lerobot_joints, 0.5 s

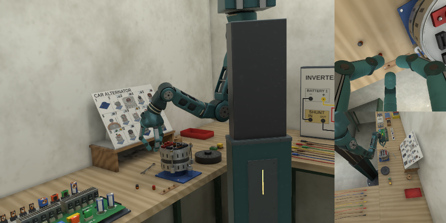R joints -109 15 106 -19 -86 -154, -22 412 162, 1 -1 -100, -21 -98 1, 22, tips 0 -19 152, 16 9 152, -17 10 152. Torso joints 823. Base. Camera -1363 409 552, 98 -5 -18, -6 -100 -6
{"j1.pos": -108.9, "j2.pos": 15.0, "j3.pos": 106.4, "j4.pos": -19.5, "j5.pos": -86.5, "j6.pos": -154.2, "grip.pos": 15, "thumb_x.pos": 0.0, "thumb_y.pos": -19.1, "thumb_z.pos": 152.5, "index_x.pos": 16.3, "index_y.pos": 9.4, "index_z.pos": 152.3, "middle_x.pos": -16.8, "middle_y.pos": 9.7, "middle_z.pos": 152.5, "t1.pos": 823.2, "forward.pos": 0.0, "left.pos": 0.0, "turn_left.pos": 0.0}

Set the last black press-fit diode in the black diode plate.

{"j1.pos": -110.1, "j2.pos": 26.4, "j3.pos": 71.9, "j4.pos": -21.4, "j5.pos": -64.1, "j6.pos": -145.6, "grip.pos": 15, "thumb_x.pos": 0.0, "thumb_y.pos": -19.2, "thumb_z.pos": 152.5, "index_x.pos": 16.4, "index_y.pos": 9.3, "index_z.pos": 152.2, "middle_x.pos": -17.0, "middle_y.pos": 9.6, "middle_z.pos": 152.4, "t1.pos": 823.2, "forward.pos": 0.0, "left.pos": 0.0, "turn_left.pos": 0.0}
